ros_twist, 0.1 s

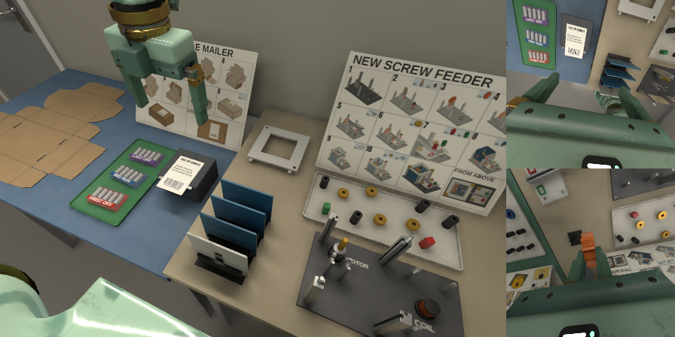R 498 -381 1064, 1 -1 -100, -1 100 -1, 19. L 394 293 1134, 0 0 -100, 0 -100 0, 110. Base. Camera 133 31 1381, 59 26 -76, 39 -92 0

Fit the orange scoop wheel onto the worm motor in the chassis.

right_twist: {linear: {x: -0.107, y: 0.230, z: 0.027}, angular: {x: 0.00, y: 0.00, z: 0.00}}
right_gripper: {position: 0.000}
left_twist: {linear: {x: 0.000, y: 0.000, z: 0.000}, angular: {x: 0.00, y: 0.00, z: 0.00}}
left_gripper: {position: 0.110}
cmd_vel: {linear: {x: 0.000, y: 0.000}, angular: {z: 0.00}}
